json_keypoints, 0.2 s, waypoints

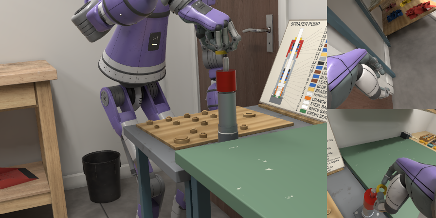R 654 -262 1016, -6 34 -94, 98 19 0, 12, tips 17 27 107, 18 64 108, 6 45 63, -10 43 56. L 197 276 435, 0 0 -100, -100 1 0, 34, tips 15 -22 124, 21 -72 125, 4 -71 126, -12 -72 122. Base. Camera 1365 -990 1121, -78 59 -22, 62 78 -7
{"right": {"points": [661.3, -302.4, 1128.4, 638.1, -265.1, 1015.6, 669.2, -259.0, 1015.7], "thumb": [17.4, 27.5, 107.3], "index": [17.6, 63.9, 108.3], "middle": [6.2, 44.6, 63.1], "ring": [-9.9, 42.6, 56.4]}, "left": {"points": [197.1, 276.3, 554.7, 170.0, 276.6, 434.7, 224.2, 276.3, 434.7], "thumb": [15.2, -22.3, 124.4], "index": [21.0, -71.8, 125.3], "middle": [4.1, -71.4, 125.6], "ring": [-12.4, -72.1, 121.6]}, "base": [0.0, 0.0, 0.000]}

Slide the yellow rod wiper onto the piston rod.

{"right": {"points": [658.6, -290.4, 1126.8, 641.1, -252.0, 1014.0, 660.7, -248.2, 1014.0], "thumb": [17.3, 32.8, 104.6], "index": [18.7, 57.2, 105.5], "middle": [6.3, 44.6, 63.0], "ring": [-9.8, 41.8, 57.0]}, "left": {"points": [197.1, 276.3, 554.6, 169.9, 276.6, 434.6, 224.3, 276.2, 434.6], "thumb": [14.8, -22.5, 124.9], "index": [20.9, -71.2, 125.4], "middle": [4.1, -71.5, 125.6], "ring": [-12.5, -72.5, 121.7]}}
